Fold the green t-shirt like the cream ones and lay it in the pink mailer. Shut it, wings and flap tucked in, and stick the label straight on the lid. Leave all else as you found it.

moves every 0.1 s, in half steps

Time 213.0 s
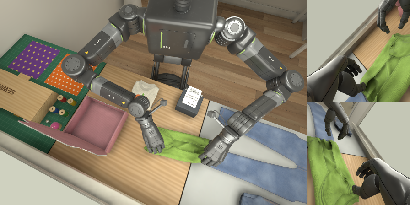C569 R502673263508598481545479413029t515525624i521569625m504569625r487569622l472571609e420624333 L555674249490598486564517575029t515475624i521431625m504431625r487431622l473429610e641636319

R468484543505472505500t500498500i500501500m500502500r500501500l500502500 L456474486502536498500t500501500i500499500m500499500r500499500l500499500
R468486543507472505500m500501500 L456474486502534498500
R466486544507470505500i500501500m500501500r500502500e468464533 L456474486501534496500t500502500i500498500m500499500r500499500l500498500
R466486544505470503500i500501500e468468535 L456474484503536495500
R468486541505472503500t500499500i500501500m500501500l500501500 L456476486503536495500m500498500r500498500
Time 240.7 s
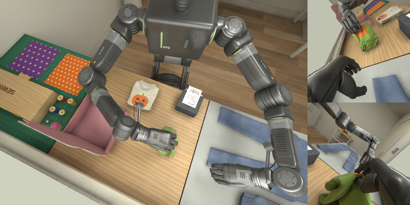C569 R516657263545588488585453477000t518549620i528557626m504555624r487550621l472553609e428641332 L570667234492600501599508491047t515484625i521423626m504422625r487422622l473420610e619631301

R442438514e457468521
R434440518500504500500
R432442518500504500500
R426448519500506500500
R417454523500506500500
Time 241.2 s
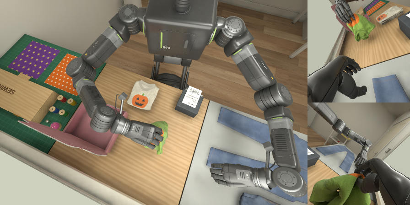C569 R499644266545588485584453473000t518549620i528557626m504555624r487550621l472553609e417635338 L570667234492600501599508491047t515484625i521423626m504422625r487422622l473420610e619631301

R411458524500506500500
R411462524e458482545
R415472523502504500500e464484542
R421480522e468488541
R425488523500504500500
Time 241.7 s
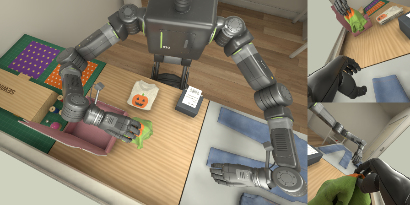C569 R479637272544588484583453470000t517549620i528557626m504555624r487550621l472553609e407631350 L570667234492600501599508491047t515484625i521423626m504422625r487422622l473420610e619631301

R427490523
R425488523500504500500
R425488523
R429492523
R433496524500502500500
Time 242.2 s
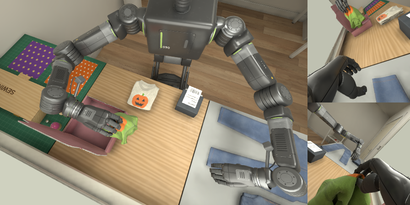C569 R461635277544588483582453468000t517549620i528557626m504555625r487550621l472553609e401630359 L570667234492600501599508491047t515484625i521423626m504422625r487422622l473420610e619631301

R435498521e482490534
R435498523
R435498523
R435498523502502502500
R439500523
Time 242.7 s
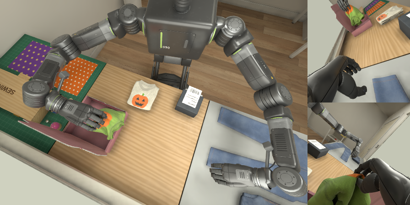C569 R446635282544588482582453467000t517549620i528557626m504555625r487550621l472553609e397629368 L570667234492600501599508491047t515484625i521423626m504422625r487422622l473420610e619631301

R444502524500502500500
R448504523500502500500
R449502523
R457504519
R468504515500502500500
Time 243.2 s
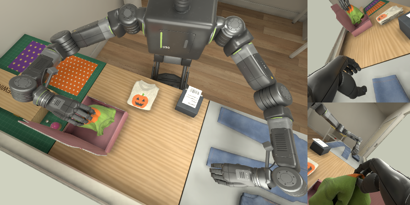C569 R432637287544588482581453466000t517549620i528557626m504555625r487550621l472553609e395628373 L570667234492600501599508491047t515484625i521423626m504422625r487422622l473420610e618631301

R484502509
hold
R500498502
hold
hold
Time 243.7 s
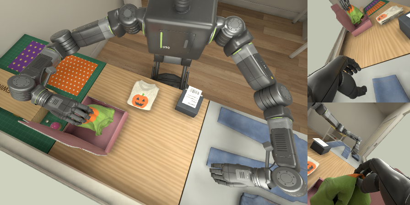C569 R431637287544588481581453465000t517549620i528557626m504555625r487550621l472553609e395629375 L570667234492600501599508491047t515484625i521423626m504422625r487422622l473420610e618631301

hold
hold
R504498501
hold
R504498501
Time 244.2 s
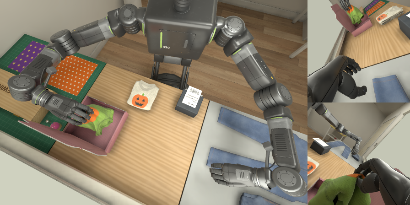C569 R431637287543588481581453465000t517549620i528557626m504555625r487550621l472553609e395629375 L570667234492600501599508491047t515484625i521423626m504422625r487422622l473420610e618631301

hold
hold
hold
hold
hold
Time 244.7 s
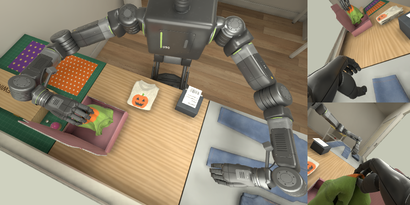C569 R431637287543588481581453465000t517549620i528557626m504555625r487550621l472553609e395629375 L570667234492600501599508491047t515484625i521423626m504422625r487422622l473420610e618631301

hold
hold
hold
hold
hold
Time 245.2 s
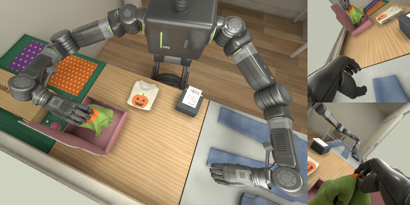C569 R431637287543588481581453465000t517549620i528557626m504555625r487550621l472553609e395629375 L570667234492600501599508491047t515484625i521423626m504422625r487422622l473420610e618631301

hold
hold
hold
hold
hold
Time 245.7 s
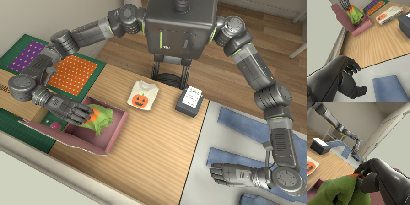C569 R431637287543588481581453465000t517549620i528557626m504555625r487550621l472553609e395629375 L570667234492600501599508491047t515484625i521423626m504422625r487422622l473420610e618631301

hold
hold
hold
hold
hold
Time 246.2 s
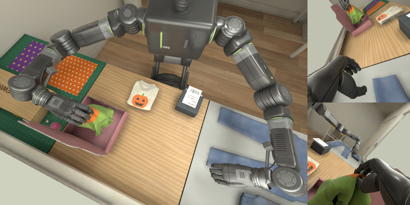C569 R431637287543588481581453465000t517549620i528557626m504555625r487550621l472553609e395629375 L570667234492600501599508491047t515484625i521423626m504422625r487422622l473420610e618631301

hold
hold
hold
hold
hold
R516488501503498504500
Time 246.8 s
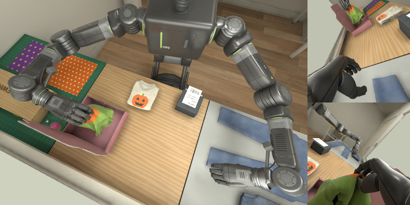C569 R431637287543588482581453465000t517549620i528557626m504555625r487550621l472553609e395629375 L570667234492600501599508491047t515484625i521423626m504422625r487422622l473420610e618631301

R531478502506496507500
R543472501508494509500e505482476
R545474501510494508500
R562480493516492507500
R579486486522490508500
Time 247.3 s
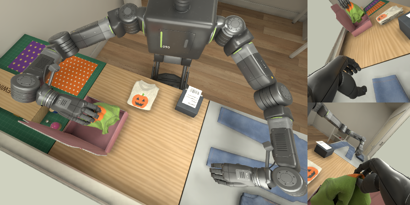C569 R443633287539592492586461466000t517549620i528557626m504555625r487550621l472553609e397626369 L570667234492600501599508491047t515484625i521423626m504422625r487422622l473420610e618631301

R592490479528490509500
R591492477528490509500
R581496477526490509500
R567502476524492509500e541482430
R558506476522494510500
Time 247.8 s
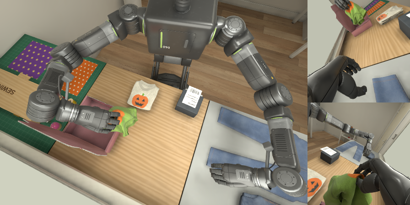C569 R462632282531594517591476466000t517549620i528557626m504555625r487550621l472553609e406623350 L570667234492600501599508491047t515484625i521423626m504422625r487422622l473420610e618631301

R556510476522494510500
R558508476522492510500
R556510476522492510500
R550514475521494514500
R540520477520496518500
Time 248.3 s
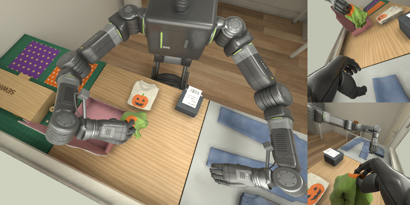C569 R474636276521591536594491468000t517549620i528557626m504555625r487550621l472553609e418620335 L570667234492600501599508491047t515484625i521423626m504422625r487422622l473420610e619631301

R537522480520498520500
R533522483518498519500
R522514489511498512500
R507504496503500505500
hold
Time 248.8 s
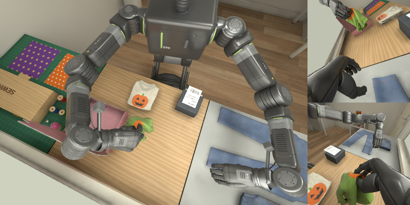C569 R480640273510588546595505469000t517549620i528557626m504555625r487550621l472553609e429617327 L570667234492600501599508491047t515484625i521423626m504422625r487422622l473420610e619631301

R498498502500500500500
hold
hold
hold
hold
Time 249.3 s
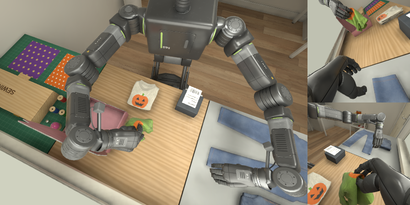C569 R480640273510588546595505469000t517549620i528557626m504555625r487550621l472553609e429617327 L570667234492600501599508491047t515484625i521423626m504422625r487422622l473420610e619631301

R497498505
hold
R496498503
hold
R498498502
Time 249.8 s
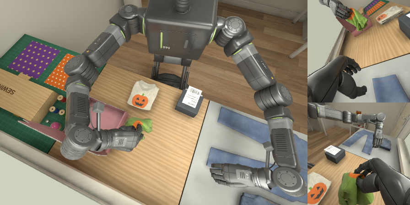C569 R479640273510588546595505469000t517549620i528557626m504555625r487550621l472553609e429617327 L570667234492600501599508491047t515484625i521423626m504422625r487422622l473420610e619631301

hold
hold
hold
hold
hold
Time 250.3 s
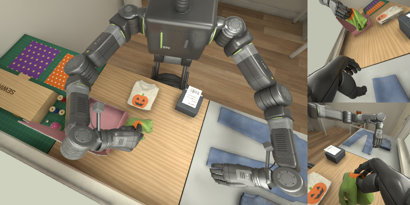C569 R479640273510588546595505469000t517549620i528557626m504555625r487550621l472553609e429617327 L570667234492600501599508491047t515484625i521423626m504422625r487422622l473420610e619631301

hold
hold
hold
hold
hold
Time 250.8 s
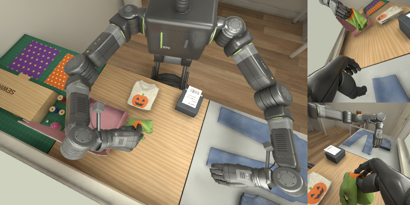C569 R479640273510588546595505469000t517549620i528557626m504555625r487550621l472553609e429617327 L570667234492600501599508491047t515484625i521423626m504422625r487422622l473420610e619631301

hold
hold
hold
hold
hold
